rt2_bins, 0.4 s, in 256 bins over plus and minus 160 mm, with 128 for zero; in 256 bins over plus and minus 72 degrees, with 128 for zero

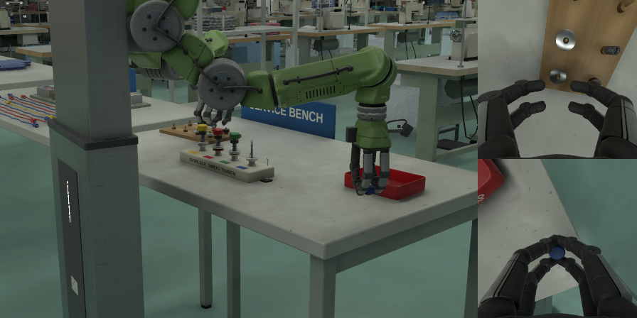R 362 -358 886, 0 -1 -100, -30 -95 1, 0, tips 19 -3 146, 18 3 147, -18 3 146, -18 -3 147. L 417 434 870, 0 0 -100, 91 41 0, 34, tips 18 25 131, 18 -25 131, -18 -25 130, -18 25 130. Base. Camera -567 -1415 1313, 49 84 -25, 86 -50 0

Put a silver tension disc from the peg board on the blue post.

0 128 128 128 128 128 128 255 128 128 128 128 128 128 128 128 128 128 128 128 128 128 107 128 128 128 211 128 123 128 128 134 128 128 134 128 128 122 127 128 128 128
